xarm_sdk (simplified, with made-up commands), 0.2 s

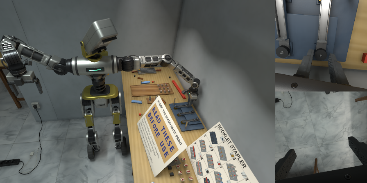R 317 -340 421, 0 0 -100, 0 100 0, 110. L 138 732 63, 0 0 -100, -99 14 0, 31. Base. Camera 1096 109 1009, -77 14 -63, 15 99 4
right.set_servo_cartesian([316.8, -340.4, 421.0, 180.0, 0.0, -180.0])
right.set_gripper_position(850)
left.set_servo_cartesian([138.5, 732.3, 62.8, 179.9, 0.1, -97.9])
left.set_gripper_position(243)
base.move(0.0, 0.0, 0.0)

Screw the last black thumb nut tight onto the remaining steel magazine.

right.set_servo_cartesian([316.8, -340.3, 421.0, 180.0, 0.0, -180.0])
left.set_servo_cartesian([138.8, 732.7, 61.7, 179.9, 0.1, -73.1])
